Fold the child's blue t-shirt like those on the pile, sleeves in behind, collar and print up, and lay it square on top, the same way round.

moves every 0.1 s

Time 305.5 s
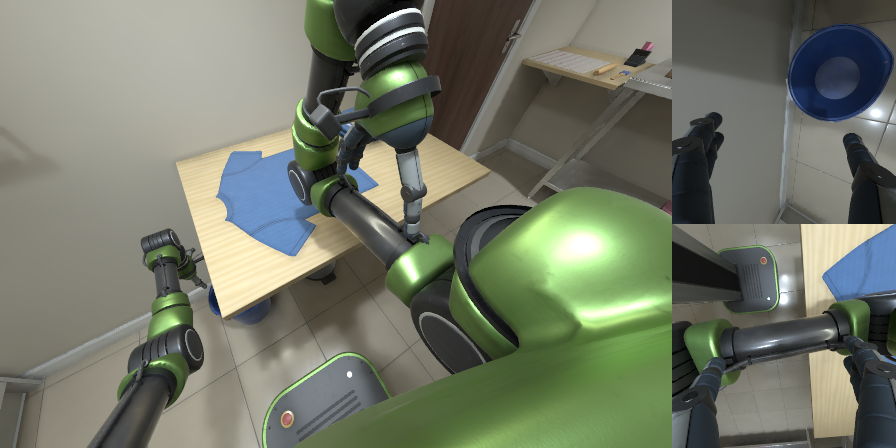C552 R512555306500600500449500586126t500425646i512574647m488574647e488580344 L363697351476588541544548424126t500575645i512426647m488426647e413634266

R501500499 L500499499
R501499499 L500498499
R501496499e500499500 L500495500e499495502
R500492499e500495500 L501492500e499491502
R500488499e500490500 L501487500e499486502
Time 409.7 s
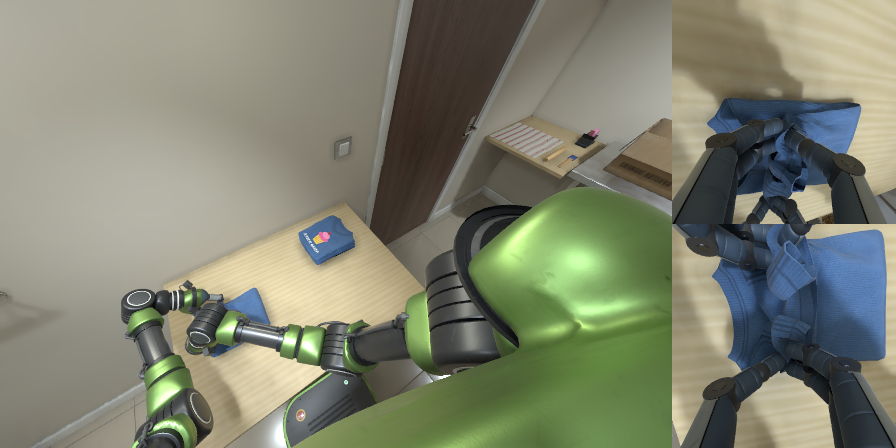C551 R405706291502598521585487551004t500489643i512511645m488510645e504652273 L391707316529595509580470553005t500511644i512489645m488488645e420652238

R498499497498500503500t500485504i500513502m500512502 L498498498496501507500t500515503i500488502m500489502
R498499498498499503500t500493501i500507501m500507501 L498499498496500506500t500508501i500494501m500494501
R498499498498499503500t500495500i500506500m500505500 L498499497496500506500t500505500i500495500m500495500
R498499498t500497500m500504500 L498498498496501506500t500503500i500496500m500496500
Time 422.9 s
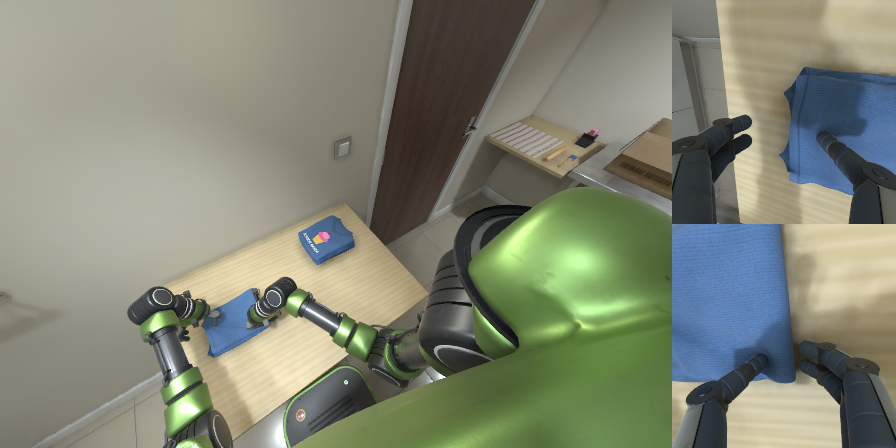C551 R434714308483598509584509554033t500474646i512525647m488524647e534659271 L383705298481597485583524550071t500545646i512457647m488457647e431656229

L501482500t500497500i500502500m500502500
L505487503t500495500i500504500m500504500
L509493508t500497500i500503500m500503500
Rt500501500 L513498512500499499500t500495500i500504500m500504500
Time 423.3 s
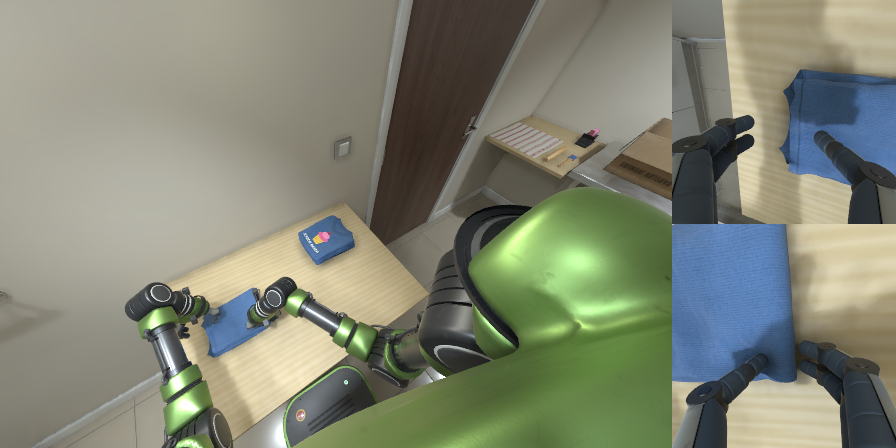C551 R434714308483598509584509554033t500474646i512525647m488524647e534659271 L385701300481597485583524550064t500542646i512460647m488460647e431656230

L516500515t500487498i500510499m500510499
L519500517500500498500t500497500i500503500m500503500
L521501519500500498500t500491498i500508499m500508499
L523501521500500498500t500503501i500499501m500499501
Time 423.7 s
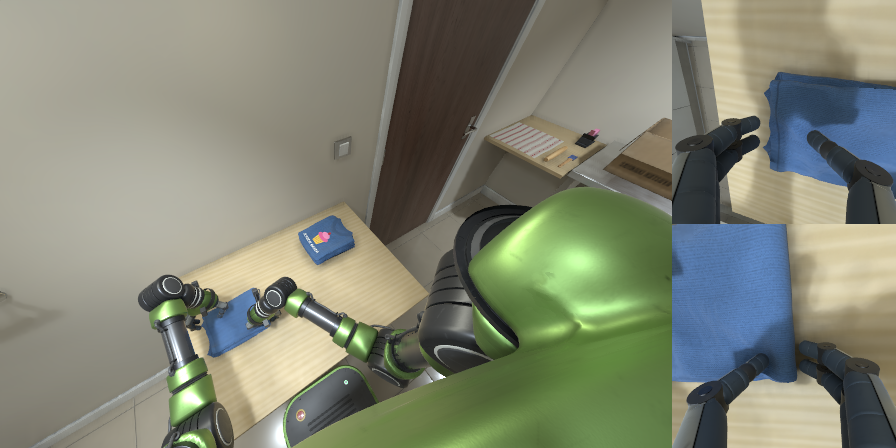C551 R434714308483598509584509554033t500475646i512525647m488524647e534659271 L391701306483597484583523551048t500532645i512467646m488468646e431656233

L524501522500500498500t500500501i500500501m500500501
L524501522500500498500t500502501
L525500523501500498500t500499500i500501500m500501500
L525501523501500497500t500496499i500504499m500504499
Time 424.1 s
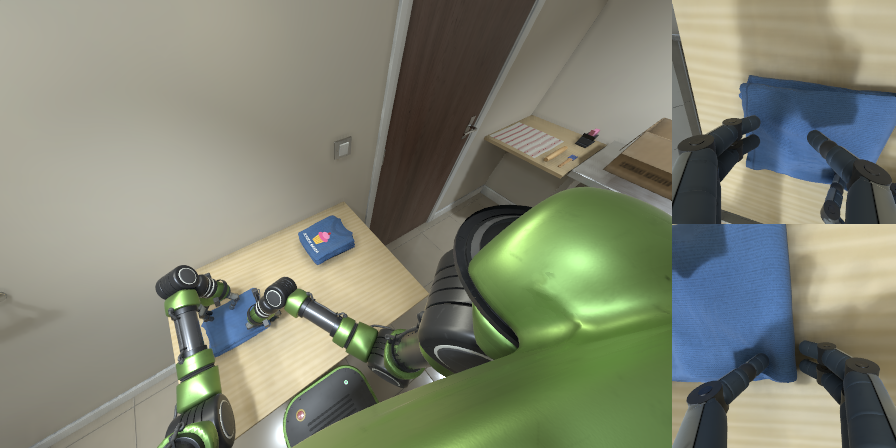C551 R434714308483598509584509554033t500475646i512525647m488524647e534659271 L398702313485598484584521551050t500534646i512466647m488467647e432655236

L525500524t500497500i500504500
Rt500499500 L525501524500500497500t500493499i500505499m500506499
Rt500499499 L525501523t500498500i500503500m500503500
L524501522500500498500t500496500i500504500m500503500
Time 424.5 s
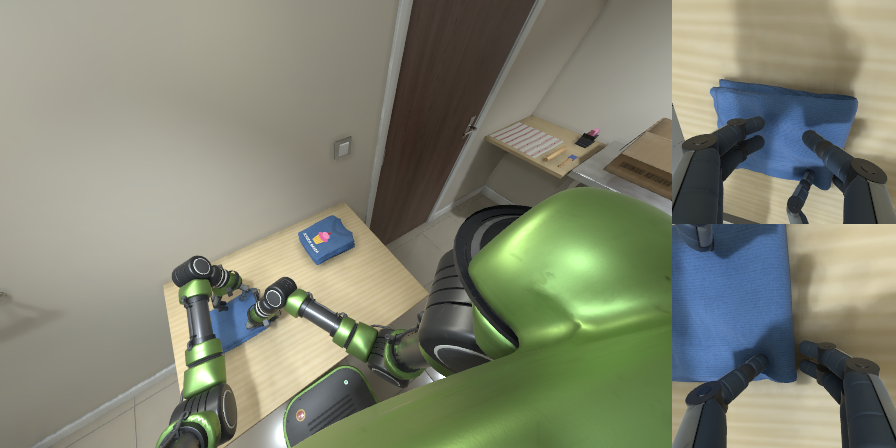C551 R434714308483598509584509554033t500474645i512525647m488524647e534659271 L407702322487598484584519551040t500529645i512471646m488472646e432653241

L523501521501500498500t500490498i500508499m500507499
L521500519t500498500i500502500m500502500
Rt500500501 L519500518501500498500t500493498i500506499m500507499
L517500515t500500501i500500501m500500501
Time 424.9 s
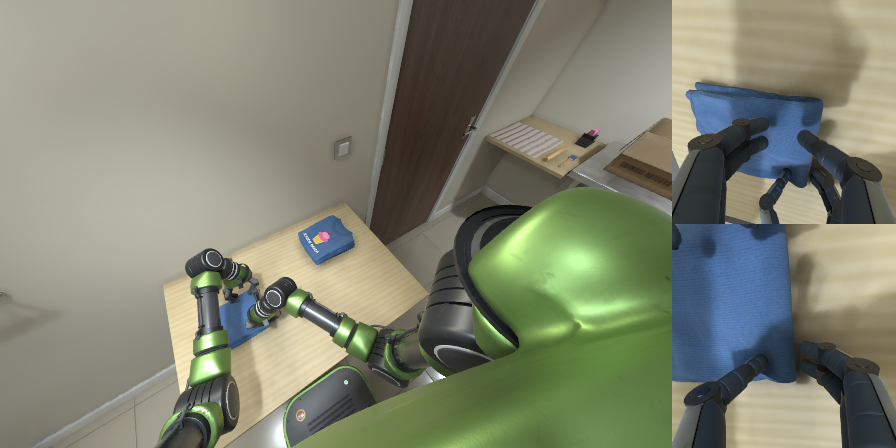C551 R434714308483598509584509554033t500474645i512525647m488524647e534659271 L413703328489598485584517551028t500522644i512477646m488477646e433652246

L514500513t500496500i500504500m500503500
L510500508500500499500t500504502i500498501m500498501
Lt500504501
hold
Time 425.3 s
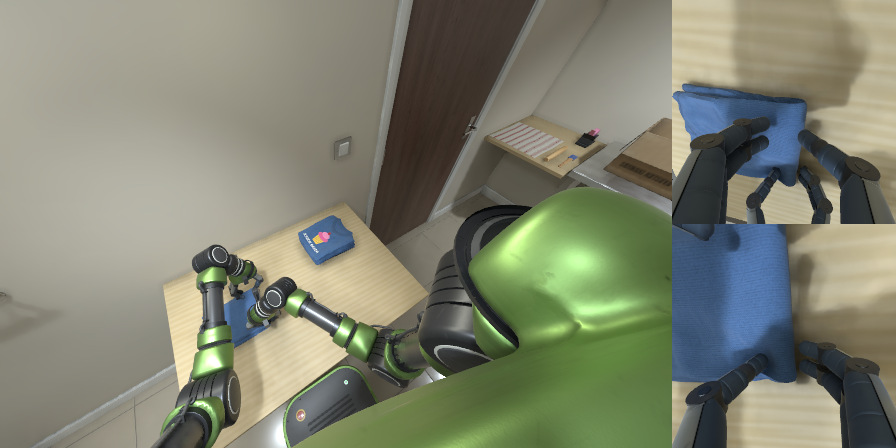C551 R434714308483598509584509554033t500474646i512525647m488524647e534659271 L416703331490598485585516551031t500524645i512476647m488476647e433651248

Rt500501500 Li500499500
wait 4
L500499499
L499499499
hold
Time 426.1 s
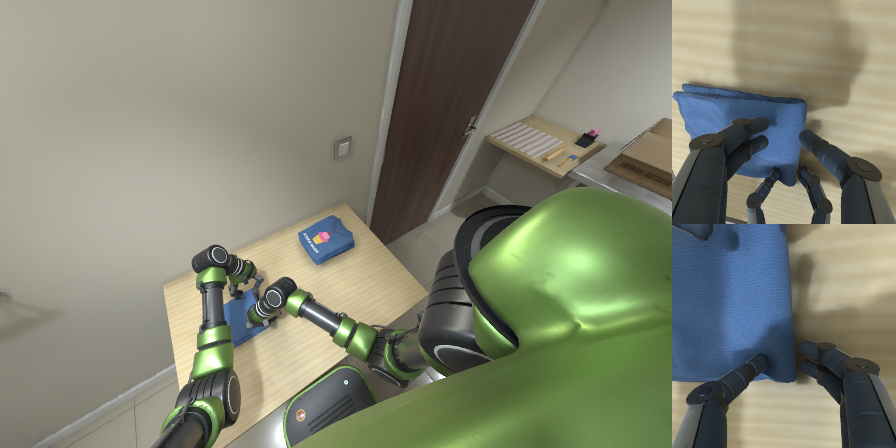C551 R434714308483598509584509554033t500475646i512525647m488524647e534659271 L416703331491598485585516551033t500525645i512476647m488476647e433651248

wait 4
Rt500499500
hold
hold
hold
L502505500
L504510501
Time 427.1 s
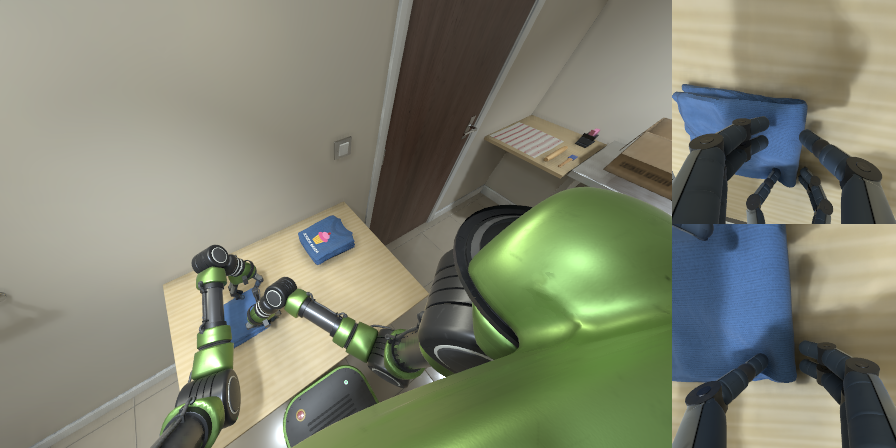C551 R434714308483598509584509554033t500474645i512525647m488524647e534659271 L416704331491598485585516551033t500525645i512476647m488476647e433651248

Rt500501500 L505514501
L505514501
L504514501
L504514502
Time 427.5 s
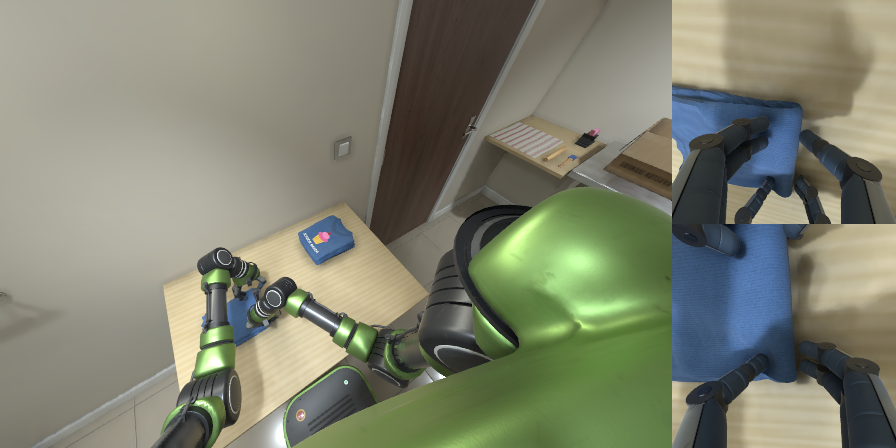C551 R434714308483598509584509554033t500475645i512525647m488524647e534659271 L418709332491598484585516551033t500525645i512476647m488476647e433651248

L503512501
L502508501
L501506500
L501505499
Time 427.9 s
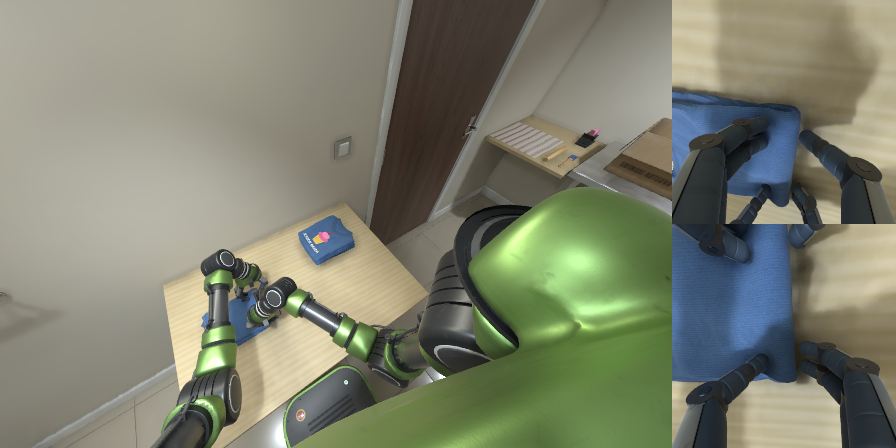C551 R434714308483598509584509554033t500475645i512525647m488524647e534659271 L418712332491598485585516551033t500525645i512476647m488476647e433651249

R500501499 L501506499
L501506499
L501505499
L500504499
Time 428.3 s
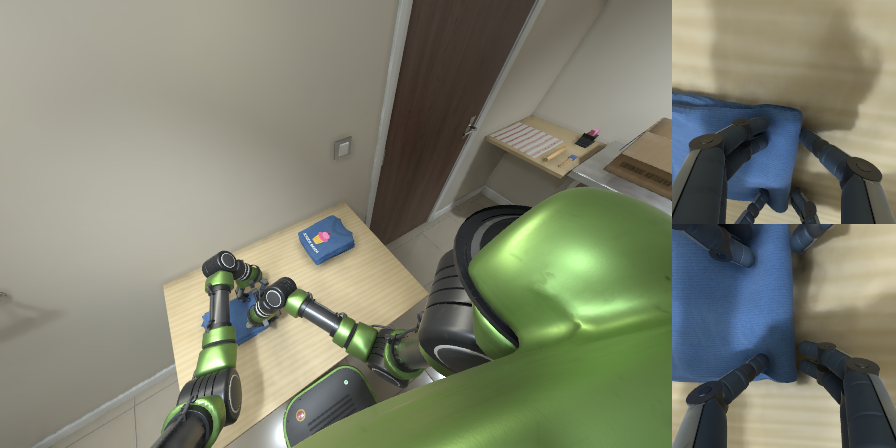C551 R434714308483598509584509554033t500475645i512525647m488524647e533659271 L418714332490598485585516551033t500525645i512476647m488476647e433651249

Rt500499500m500500499 L500503499
hold
hold
Rm500501500
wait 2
Rt500502500i500498500m500499500 Lt500497499i500502499m500502499
R499500499t500506499i500495499m500496500 L499500499t500492498i500506499m500506499
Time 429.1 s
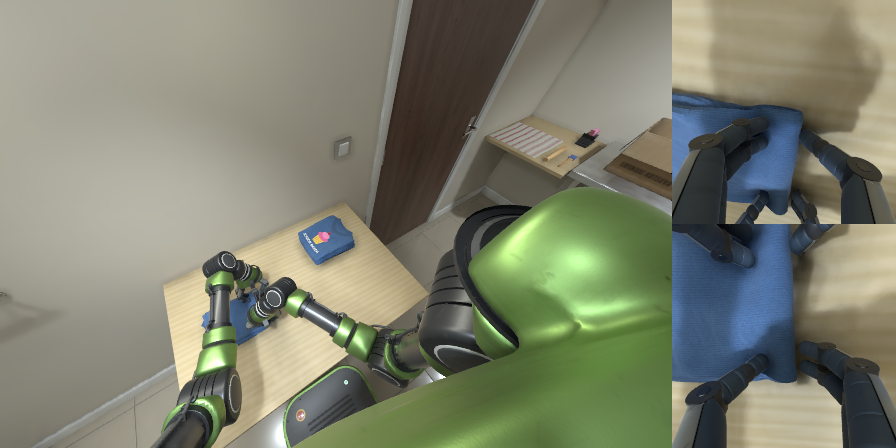C551 R434714308483598509584509554033t500475645i512524647m488524646e533659271 L418714332490598485585516551032t500525645i512476646m488476646e433651249

R499500498t500501500i500499500m500499500 L498500498t500487496i500510498m500510498
R498500498t500505499i500496499m500496499 Lt500486495i500512497m500512497
Rt500511497i500492498m500492498 L499500498t500488496i500511497m500511497
R498500498t500515495i500488497m500488497 L499500498t500492498i500509498m500509498
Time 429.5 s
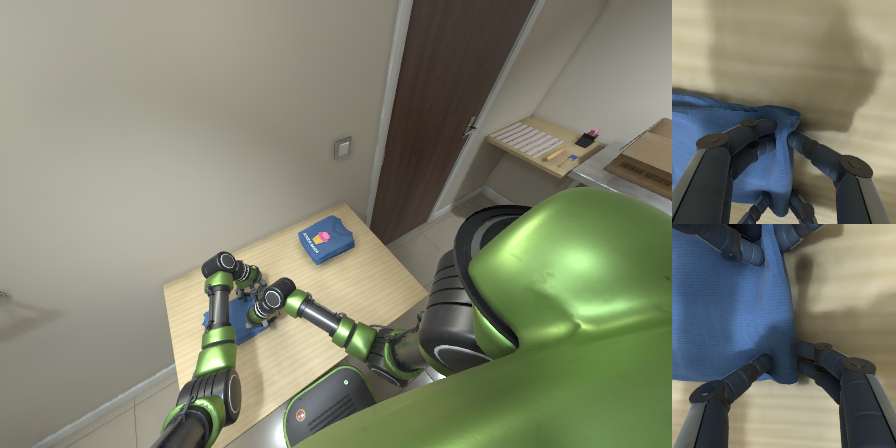C551 R433714308483598509584509554022t500481644i512519646m488520645e533659271 L417714332490598485585516551008t500511641i512485644m488487644e433651249

Rt500513495i500489497m500490497 L498500498t500494499i500508499
R498499498t500509497i500491498m500492498 L498500498m500506498
Rt500507498i500493498m500493498 L498500498t500493498i500508498m500507498
R498500498t500507498m500494499 L498500497
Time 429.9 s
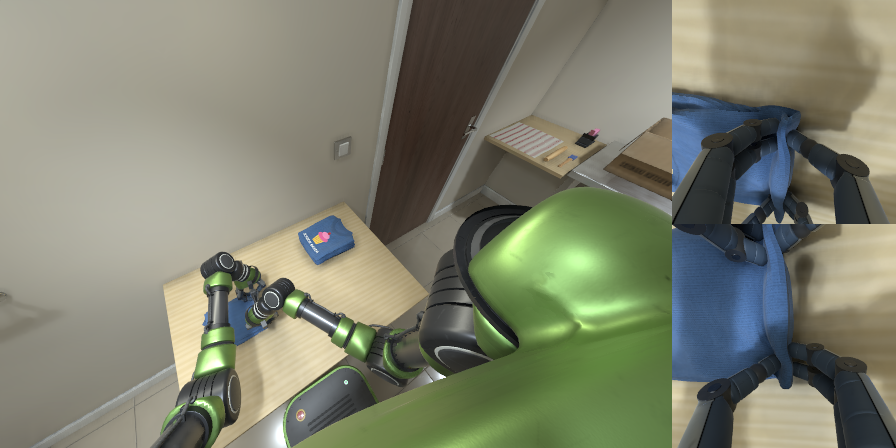C551 R432714307483598509584509554006t500489642i512512644m488512644e533659271 L417714332490598485585516551005t500510642i512488645m488489644e433651249

Rt500508498i500493498m500494499 Lt500492497i500508497m500507498
R498500498 L498500497
R499500498t500508497i500492498m500493498 Lt500493498i500507498
Rm500492498 Li500506498m500506498
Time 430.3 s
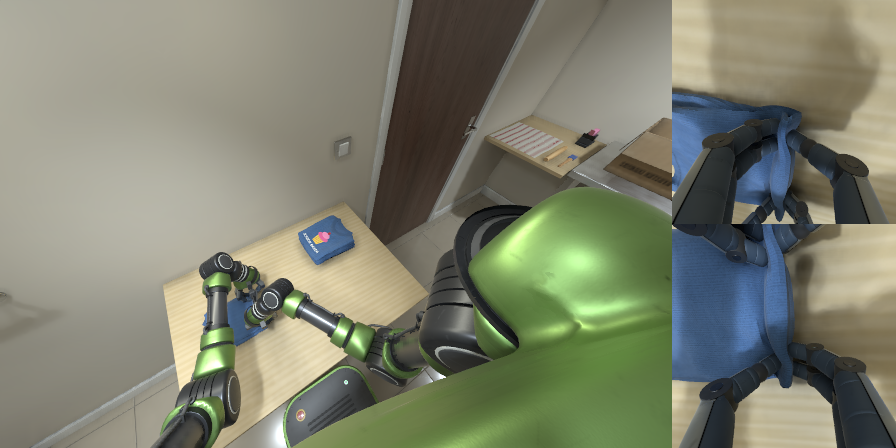C551 R432714307483598509584509554005t500490642i512512645m488512645e532659271 L416714331490598485585516551005t500510642i512488645m488489645e433651248

Rt500507497m500493498 Lt500494498
Rt500507498i500493498m500494498 Lt500495499i500505499m500505499
Rt500506498i500494498m500495498 Lt500496499i500504499m500504499
Rt500505499i500495499m500496499 Lt500497499m500503499
Rt500504499i500496499 Lt500498500i500502500m500502500
Rt500503499i500497499m500497499 L500501499t500499500i500501500m500501500
Rt500501500i500498500m500498500 Lt500500501m500501500
Rt500500501i500499500m500499500 Li500500501m500499500
Rt500499501m500500501 Lt500500501
Ri500499500
hold
hold
Rt500499500
Rt500499501i500499500
Rm500500499
Ri500500501 Lm500500501
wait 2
Ri500499499
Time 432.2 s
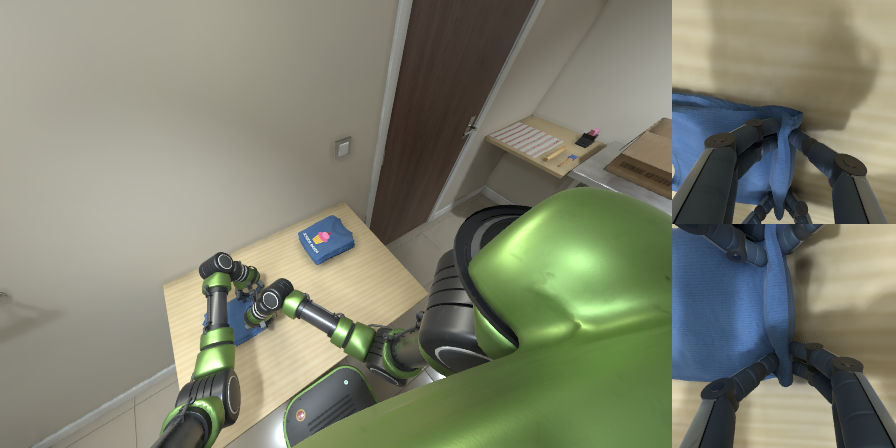C551 R431714307483598509584509554009t500487645i512513646m488513646e532659271 L416714331490598485585516551008t500513645i512488646m488488647e433651248

hold
hold
Rm500500501
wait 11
R499500499 L499501498
R499500498t500502499i500497499m500497499 L498501497t500498500i500502501m500502500
R498500498t500507497i500493498m500493497 Lt500494498i500503499m500504498
R498501498t500512495i500489496m500489496 L498501497t500488495i500507497m500509497
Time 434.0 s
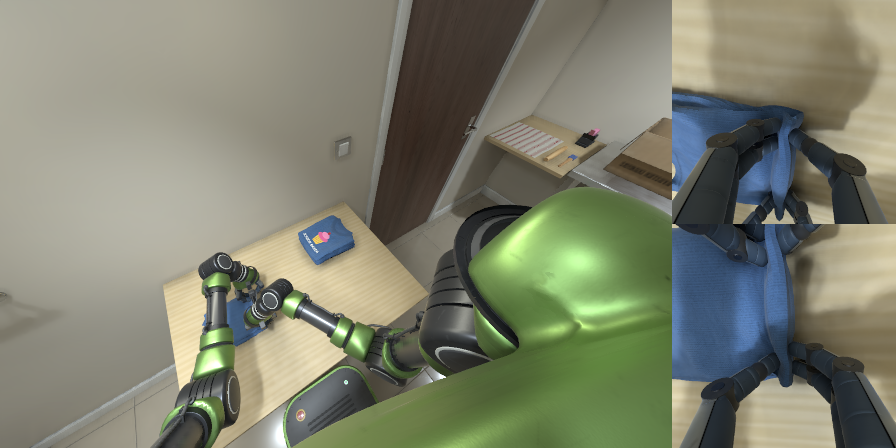C551 R431714307483598509584509554007t500489644i512512646m488512646e532659271 L415714331490598485585516551007t500513646i512489646m488489646e433651248

Rt500513494i500488495m500489495 Lt500484493i500510496m500511496
Lt500486494
R500500499 Lt500488494
Lt500487493i500510496m500511495
hold
Lt500487494
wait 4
R500497499 L500498498
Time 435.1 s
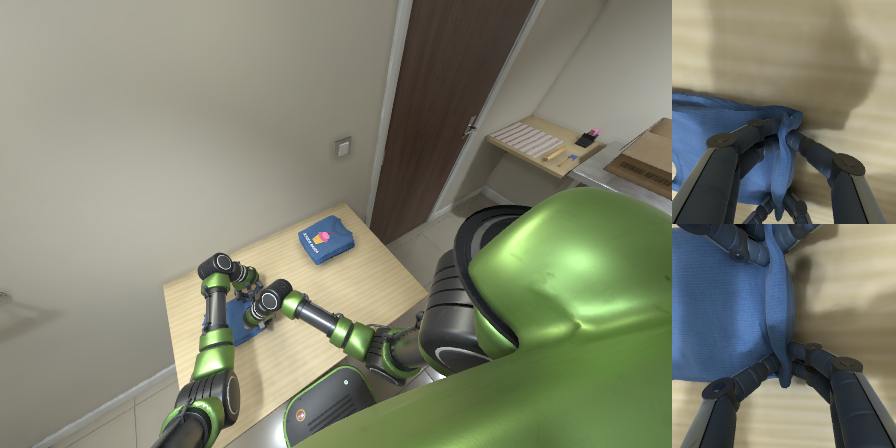C551 R431714307483598509584509554004t500490644i512511646m488511646e532659271 L415714331490598485585516551003t500510644i512490646m488491646e433651248

R500494499500499501500 L500495498
R500491499 L500492498501500499500
R500489499 L500489499
R500486499499500501500m500490496 L500487499
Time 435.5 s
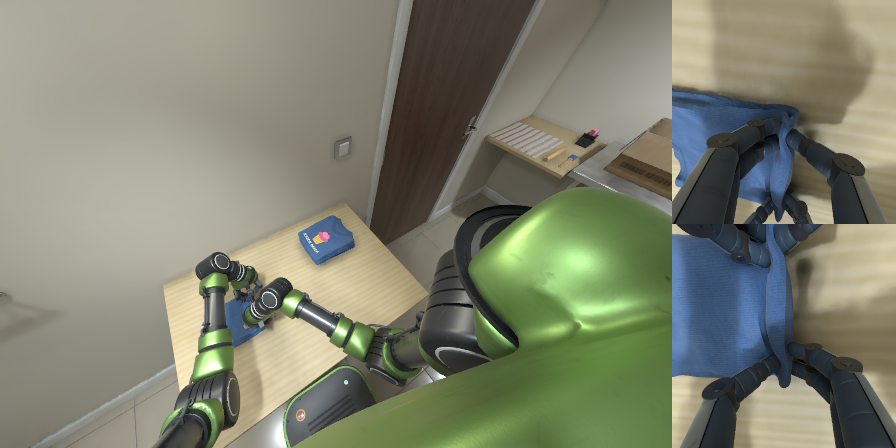C551 R431712306482598509583510555004t500490644i512511646m488511645e532659271 L415711330491599486585515551002t500510644i512490645m488491646e433651247

R501485499499500501500 L500485499501499499500
R501484499 L500484499
R501484499499500501500 L500483499501500498500
R500483499499500502500 L500483499
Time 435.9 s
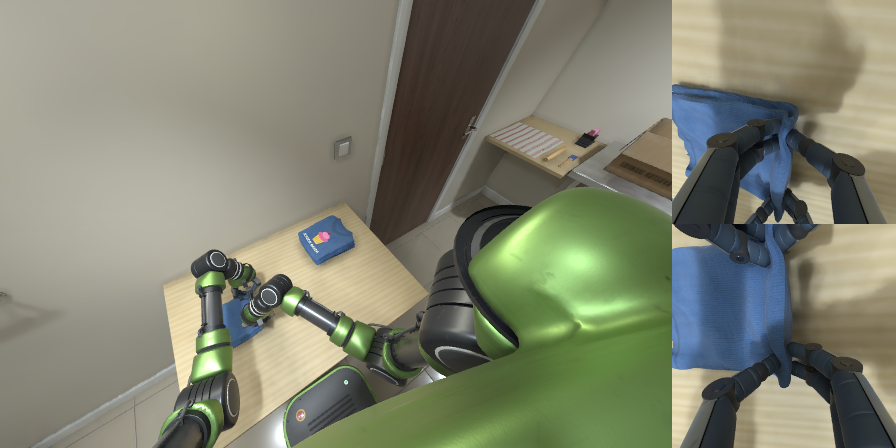C551 R431707306481598508583511555004t500490644i512511646m488511645e532659271 L415706330493599486585513551002t500510644i512490645m488491646e433651247

R500483499 L500483499501500498500
R501484499 L500484499
R501484499499499501500 L500484499
R501485499 L500485499500500499500
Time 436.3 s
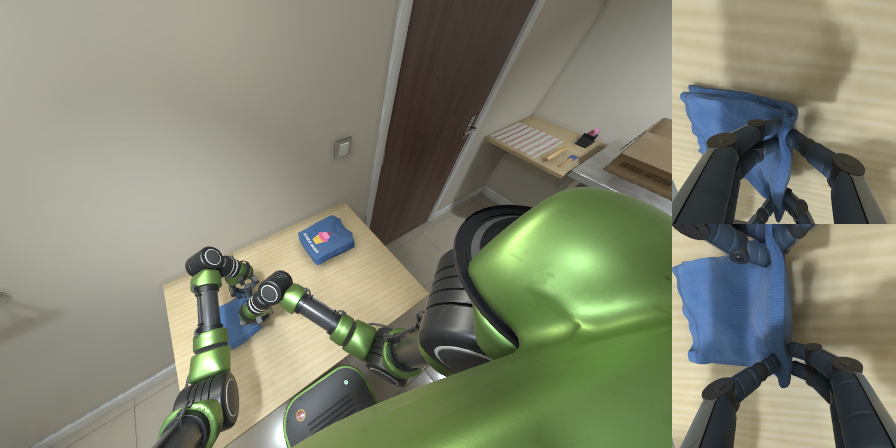C551 R431701306480598507583513555004t500490644i512511646m488511645e533659271 L415701330494599487585512552002t500510644i512490645m488491646e432651247

R500486500 L501486499
R500488500500500501500 L501488499501500499500
R501490500 L501490499
R501493499500500501500
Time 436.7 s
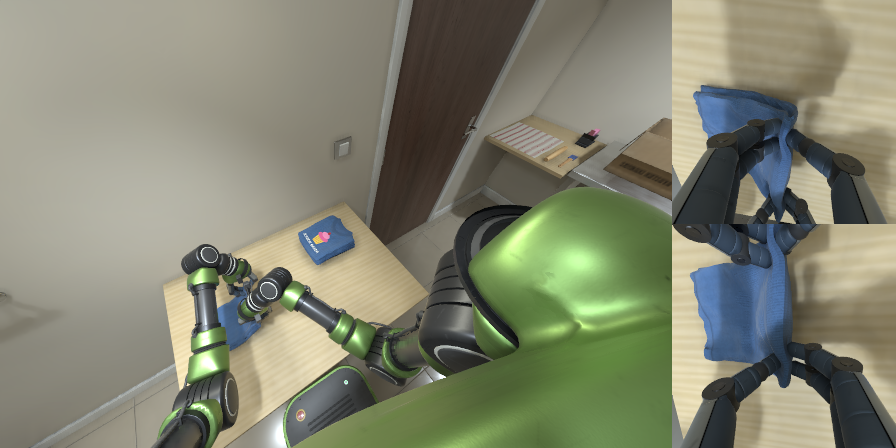C551 R431697306479598507582514555004t500490644i512511646m488511645e532659271 L415697330495599488585510552002t500510644i512490645m488491646e432651247

R501496499 L501496499
hold
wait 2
R501496499 L501496500500500499500
R502493500 L501493500501500498500
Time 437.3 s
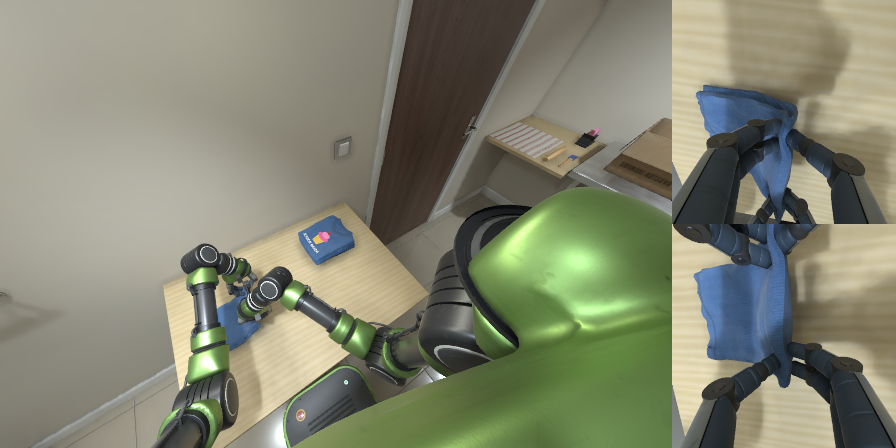C551 R431697306479597506582514555004t500490644i512511646m488511645e532659271 L415697330495599488585510552002t500510644i512490645m488491646e432651247

R503490500500500501500 L502489501
R503488501 L503488501502499498500
R503486501499500501500 L503486501502499497500
R503485501 L504485500
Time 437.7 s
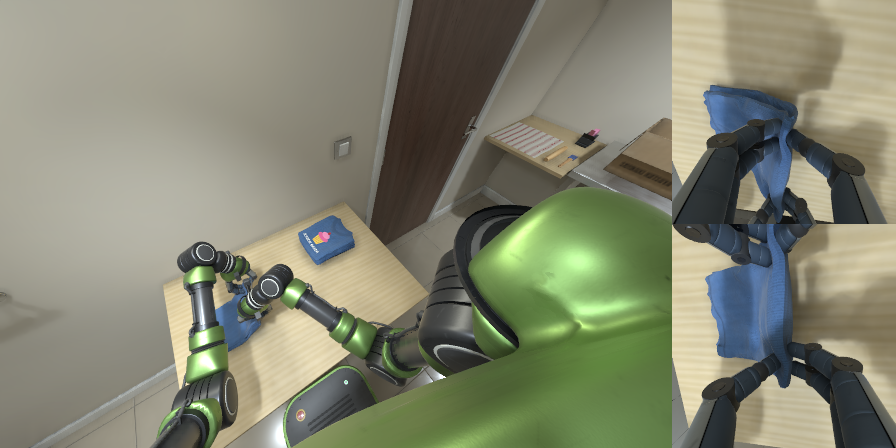C551 R432693307478597506582515555004t500490644i512511646m488511645e532659272 L416693331498599490585507552002t500510644i512490645m488491646e432651247

R504483501 L503484501502500497500
R504483501 L503482501502500497500
R504482501500500501500 L504481501502500496500
R504481501 L504481501502500496500
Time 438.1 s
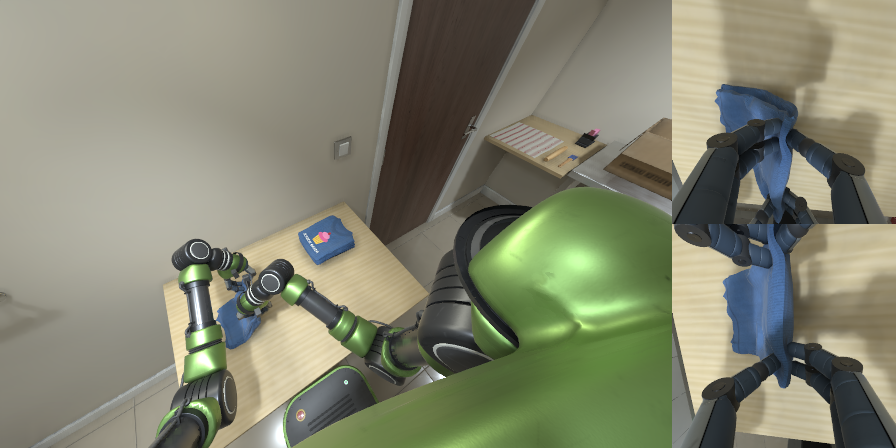C551 R432688307477597505582516555004t500490644i512511646m488511645e532659272 L417688331502600492585503553002t500510644i512490645m488491646e431651248

R504480501 L504480502502500496500
R504480502499500501500 L504480502502499496500
R505480502 L504480502502499496500
R505480502 L504480501502499496500
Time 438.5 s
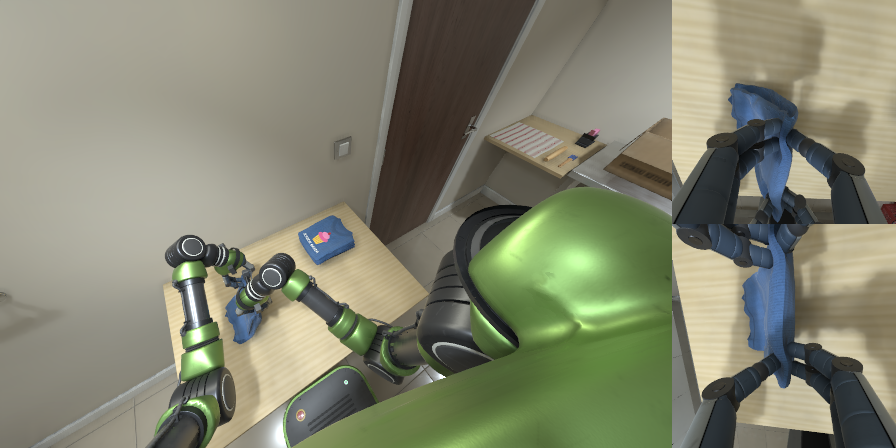C551 R434682308476597505582517555004t500490644i512511646m488511645e531659273 L418681332506600494585498553002t500510644i512490645m488491646e430650249

R504480501 L504480501502500496500
R504480501500499501500 L504480501503500496500
R504481501 L504481501503500497500
R505481502 L504482501502500497500
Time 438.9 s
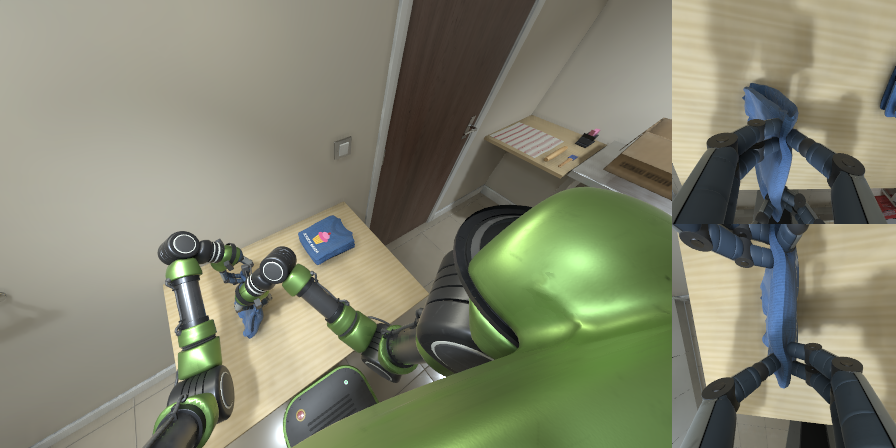C551 R435675309475597504581518555004t500490644i512511646m488511645e530658273 L419675333511599497584492553002t500510644i512491645m488491646e429650249

R504483501 L504482501502500497500
R504483501499500501500 L504483501502500497500
R503485501 L503484501502499497500
R503485501 L503486501502499497500
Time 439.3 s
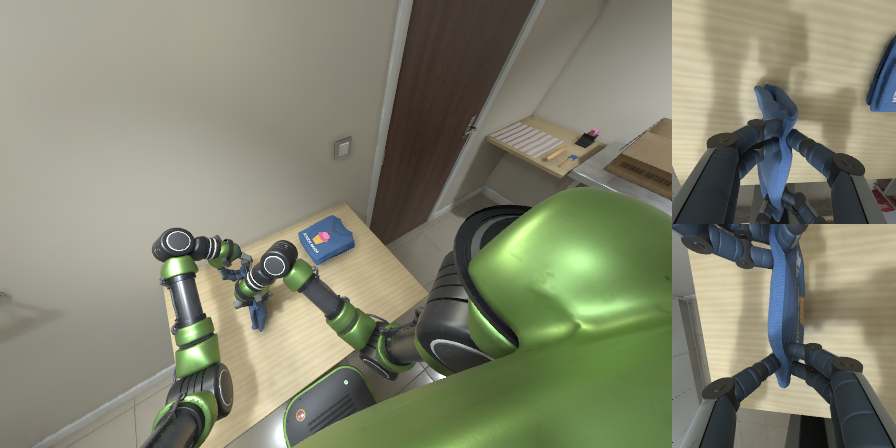C551 R436670310475597504581519555004t500490644i512511646m488511645e529658275 L421670333514599499584488553002t500510644i512491645m488491646e429649250

R503487501 L503487501
R503489500 L503489501501500498500
R502493500 L502492500
hold
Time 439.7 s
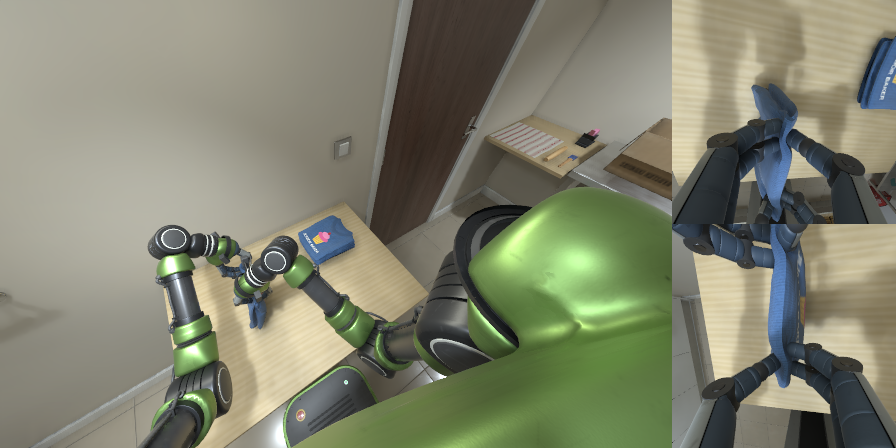C551 R437666310474597503581520555004t500490644i512511646m488511645e528658276 L421666334516599501583486553002t500510644i512491645m488491646e428649251

hold
R501499499
hold
hold
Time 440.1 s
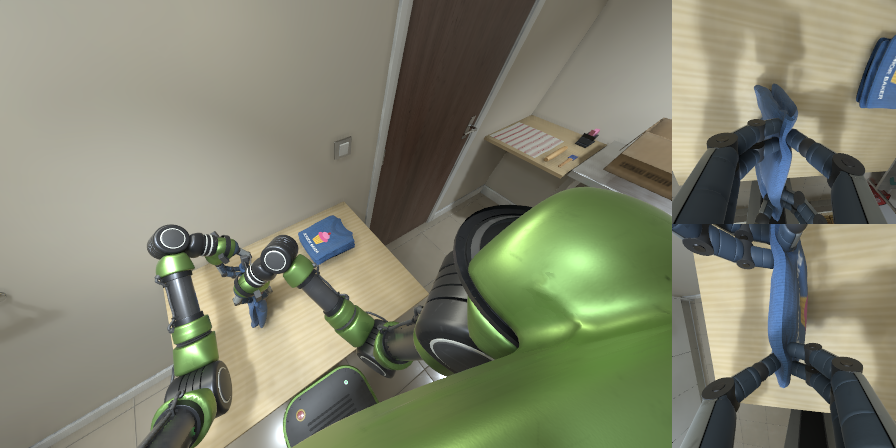C551 R437666310474597503581519555004t500490644i512511646m488511645e527658276 L421666334517599501583485553002t500510644i512491645m488491646e428648251

R501499499
R501496499e500496500 L501496499e500496500
R501489499e500489500 L501489499e500489500
R501479499e499480501 L501479499e499480501
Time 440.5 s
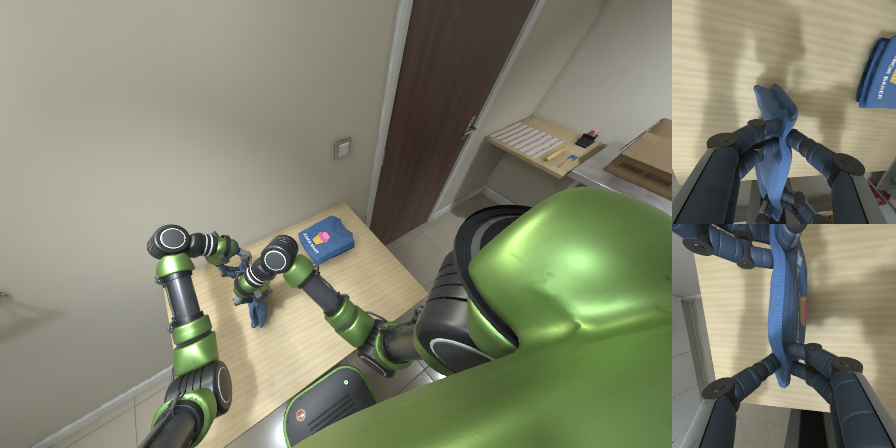C551 R437666310474597503581519555004t500490644i512511646m488511645e528658276 L421666334517599501583485553002t500510644i512491645m488491646e428648251

R501471499e498475502 L501471499e499474502
R501466499e497472502 L501466499e499471503
R500467499e497472502 L501467499e499471502
R500470499e499472501 L500470499e499472501
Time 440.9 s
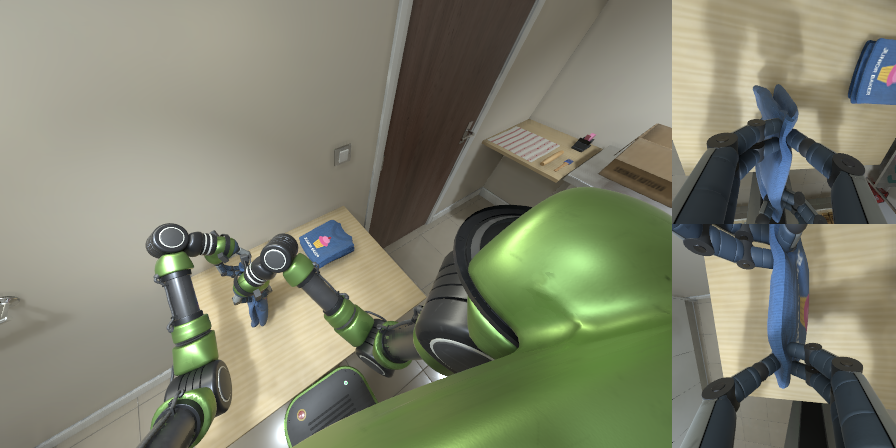C551 R437664310474597503581520555004t500490644i512511646m488511645e527658276 L421664334517599501583485553002t500510644i512491645m488491646e428648252

R500472499e499472501 L500472499e499472501
R501476499e501473499 L500476499e500473500
R501483499e503477499 L501482499e500477499
hold
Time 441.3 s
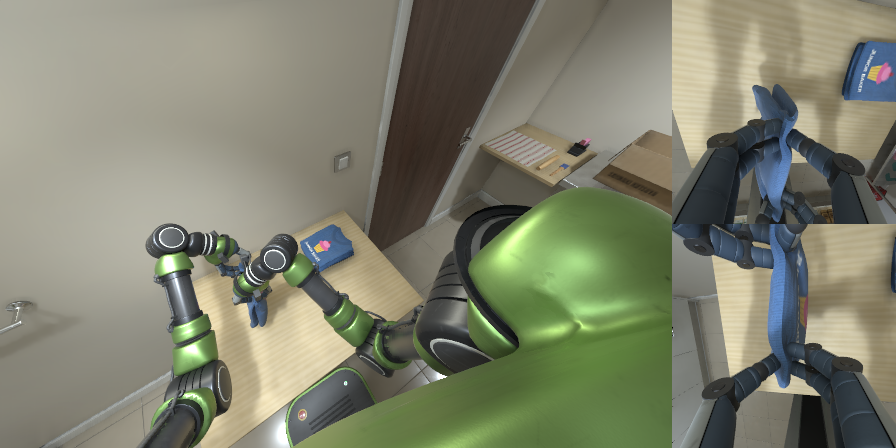C551 R437665310474597503581519555004t500490644i512511646m488511645e527658276 L421665334517599501583485553002t500510644i512491645m488491646e428648252

hold
hold
hold
hold
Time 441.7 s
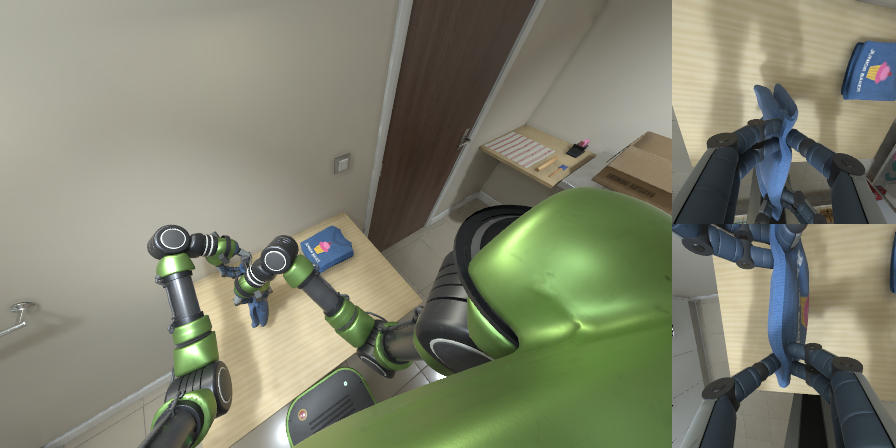C551 R437666310474597503581519555004t500490644i512511646m488511645e528658276 L421666334517599501583486553002t500510644i512491645m488491646e428649251

hold
hold
hold
hold
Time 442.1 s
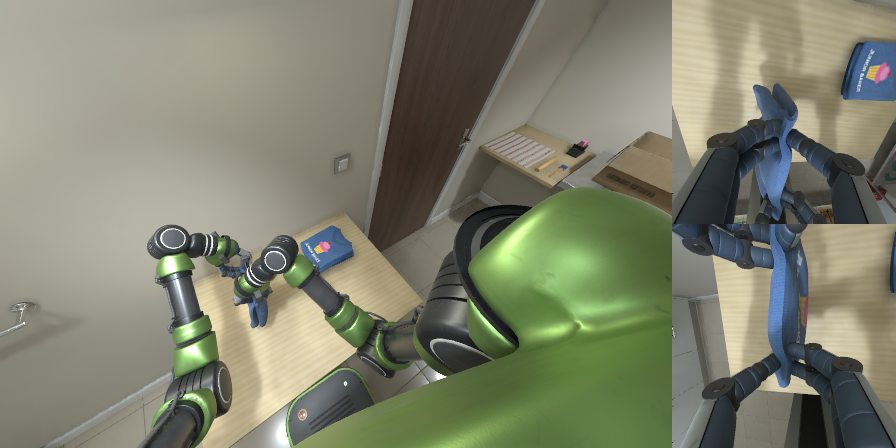C551 R437666310474597503581519555004t500490644i512511646m488511645e528658276 L421666334517599501583485553002t500510644i512491645m488491646e428649251

hold
hold
hold
hold
B500498500
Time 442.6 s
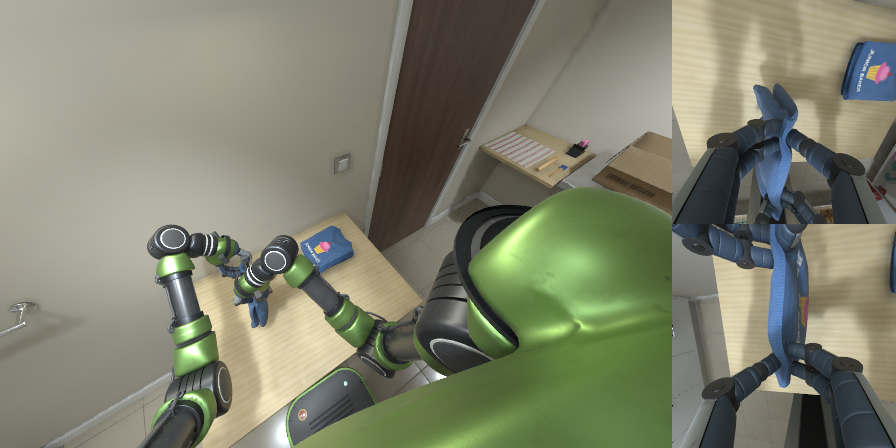C551 R437666310474597503581519555004t500490644i512511646m488511645e528658275 L421666334517599501583485553002t500510644i512491645m488491646e428649251

B502491500
B504480500
B506469500
B507460499
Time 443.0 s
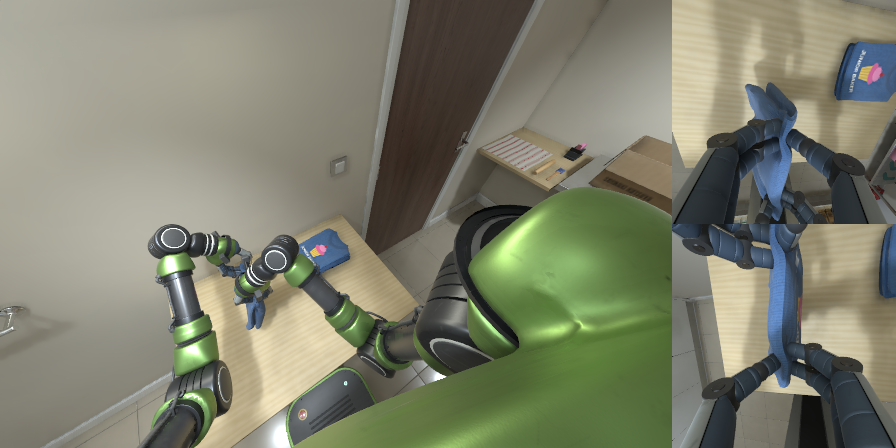C551 R438666311475597504581519555004t500490644i512511646m488511645e528658276 L423666335517599501583485553002t500510644i512491645m488491646e429649252

R506499503 B509452499
B510445499
B511440499
B511437499
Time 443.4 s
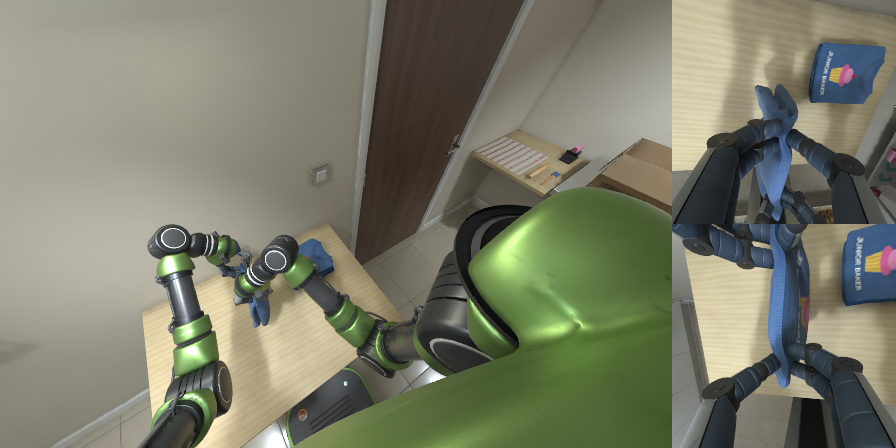C551 R437666310475597503581519555004t500490644i512511646m488511645e525658273 L421666334517599501583485553002t500510644i512491645m488491646e426648249

B512435499
B512435499
B512436499
B512439499
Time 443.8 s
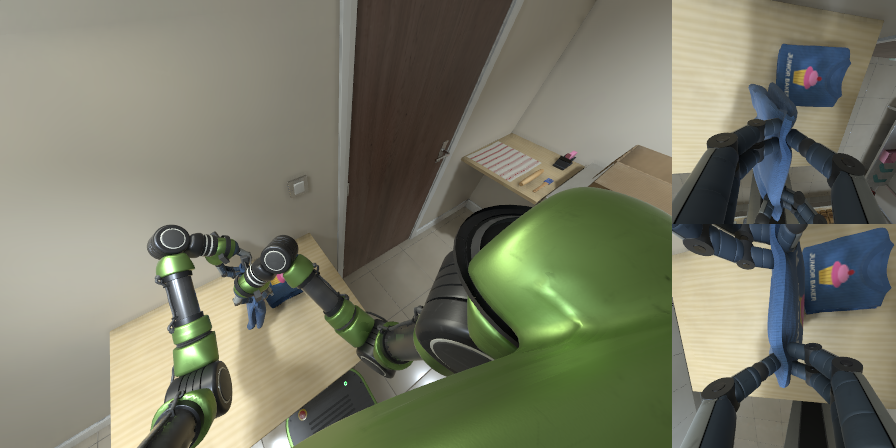C552 R437666310474597503581520555004t500490644i512511646m488511645e525658273 L421666334517599501583486553002t500510644i512491645m488491646e425649249

B511443499
B510449499
B508456500
B506465500
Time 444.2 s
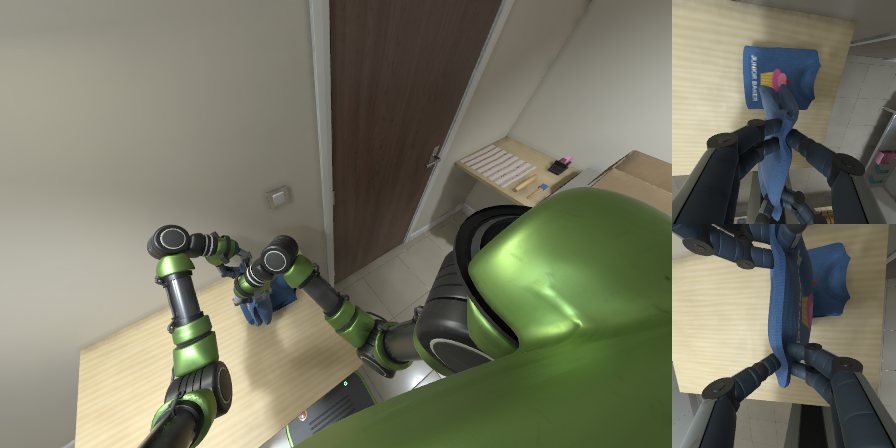C552 R436666309474597503581520555004t500490644i512511646m488511645e525658273 L421666333516599501583486553002t500510644i512491645m488491646e425648249

B504474500
B503484499
hold
hold
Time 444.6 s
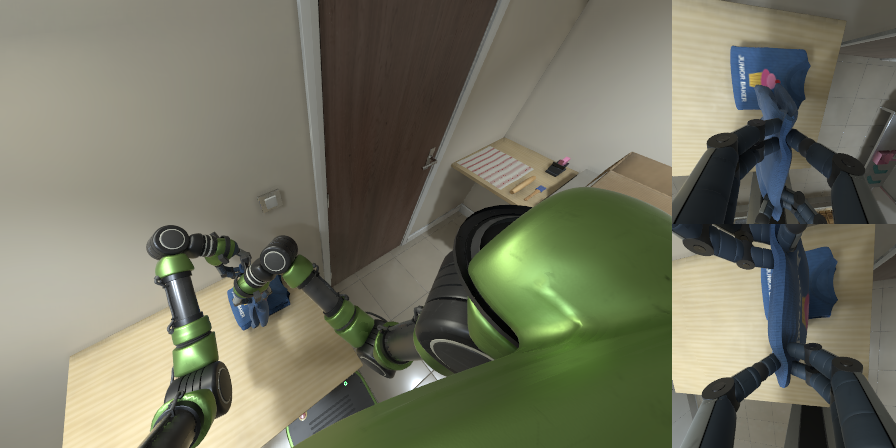C552 R436666309474597503581520555004t500490644i512511646m488511645e526658275 L421666333516599501583486553002t500510644i512491645m488491646e427649250

hold
hold
hold
hold
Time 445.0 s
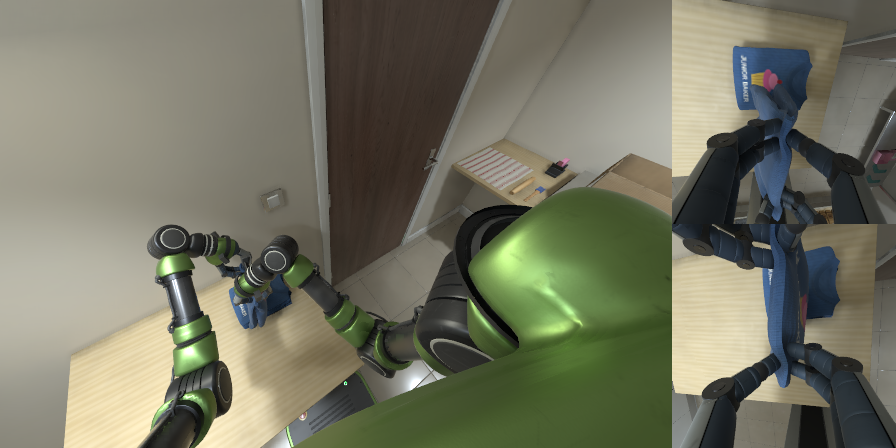C551 R437666310475597504581519555004t500490644i512511646m488511645e528658276 L422666334517599501583485553002t500510644i512491645m488491646e429649252

hold
hold
hold
hold
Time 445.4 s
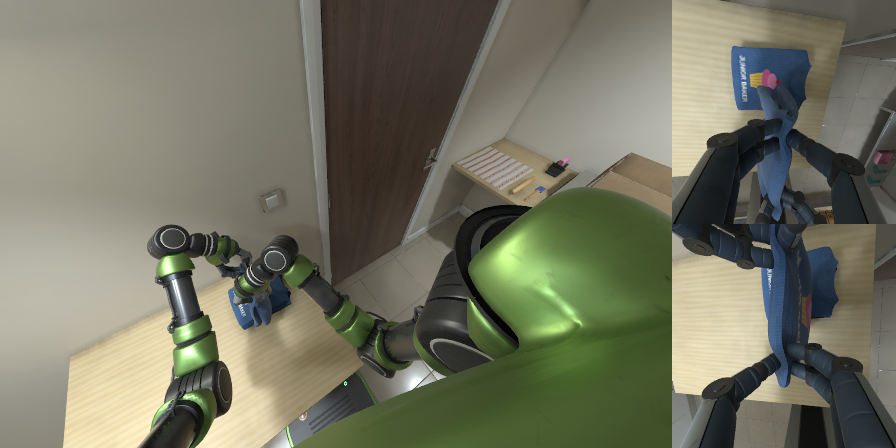C551 R437666310474597503581520555004t500490644i512511646m488511645e527658275 L421666334517599501583486553002t500510644i512491645m488491646e428649251

hold
hold
hold
hold
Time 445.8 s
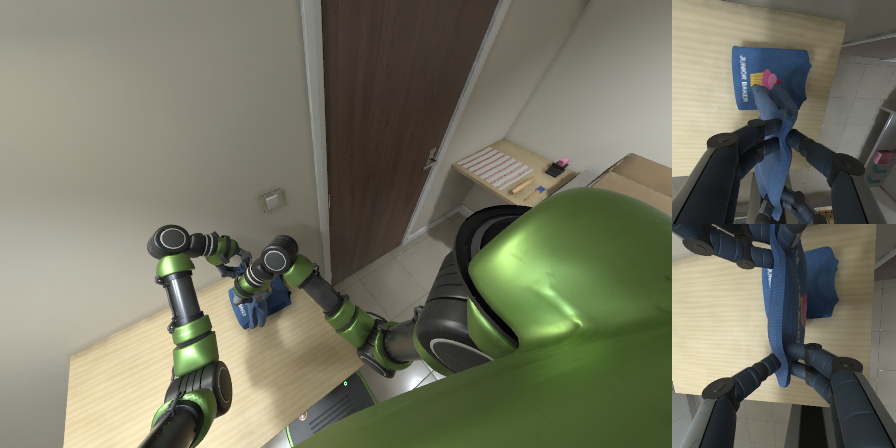C551 R437666310474597503581519555004t500490644i512511646m488511645e528658276 L421666334517599501583485553002t500510644i512491645m488491646e428649251

hold
hold
hold
hold
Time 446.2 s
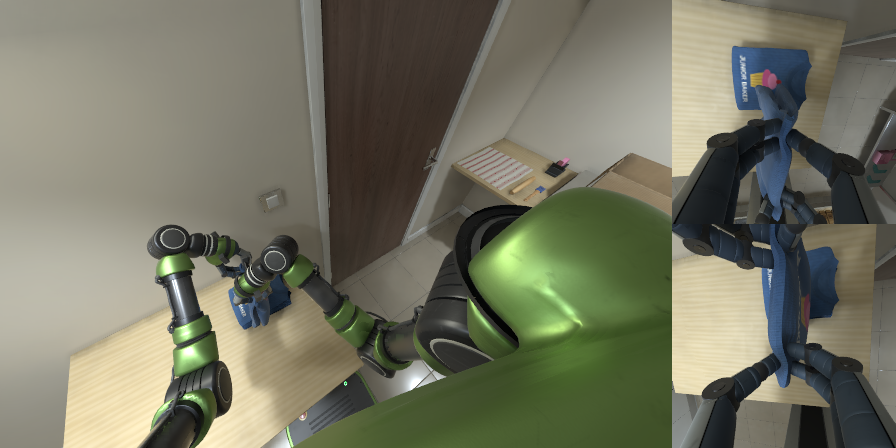C551 R437666310475597503581519555004t500490644i512511646m488511645e528658276 L421666334517599501583485553002t500510644i512491645m488491646e428649251

hold
hold
hold
hold
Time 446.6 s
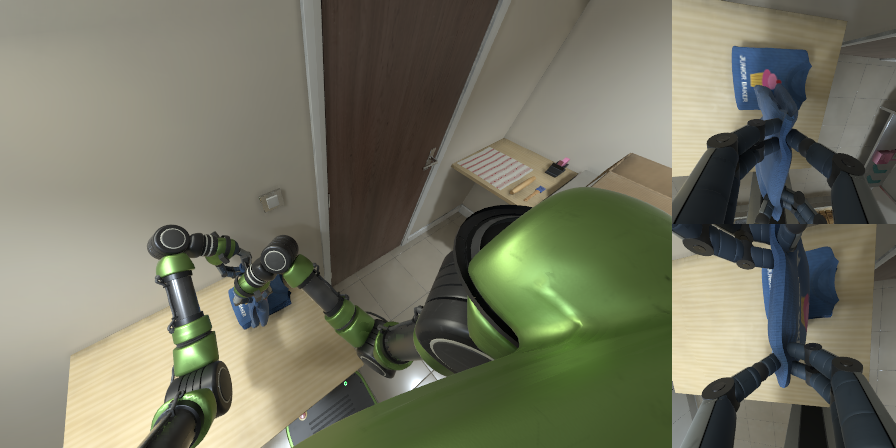C551 R437666310474597503581519555004t500490644i512511646m488511645e528658276 L421666334517599501583485553002t500510644i512491645m488491646e428649251

hold
hold
hold
hold
